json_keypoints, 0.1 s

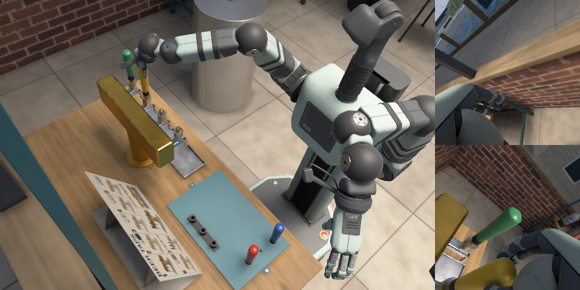R 474 -510 379, 0 0 -100, -25 -97 0, 30, tips 13 18 105, 20 60 106, 5 60 106, -8 35 48. L 498 302 543, 1 0 -100, -66 -75 -1, 81, tips 13 10 103, 18 -89 104, 3 -89 105, -11 -90 102. Base. Camera 862 337 1237, -39 -43 -81, -80 60 7
{"right": {"points": [474.0, -510.1, 499.1, 480.7, -486.1, 379.1, 468.0, -534.4, 379.1], "thumb": [12.5, 17.6, 104.6], "index": [20.2, 60.0, 105.7], "middle": [4.8, 60.3, 105.6], "ring": [-8.1, 34.6, 48.1]}, "left": {"points": [496.8, 301.7, 662.5, 464.5, 264.0, 542.2, 531.0, 339.5, 542.8], "thumb": [12.6, 10.3, 103.3], "index": [17.7, -89.0, 104.3], "middle": [3.4, -89.5, 105.3], "ring": [-10.6, -90.1, 102.1]}, "base": [0.0, 0.0, 0.000]}

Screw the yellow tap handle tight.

{"right": {"points": [474.2, -510.4, 499.4, 474.3, -480.9, 379.4, 474.6, -540.1, 379.4], "thumb": [12.5, 13.6, 104.6], "index": [20.2, 65.0, 105.7], "middle": [4.8, 64.6, 105.7], "ring": [-8.1, 33.6, 52.1]}, "left": {"points": [497.0, 302.1, 662.3, 464.7, 264.3, 542.0, 531.2, 339.8, 542.5]}, "base": [0.1, 0.1, 0.000]}
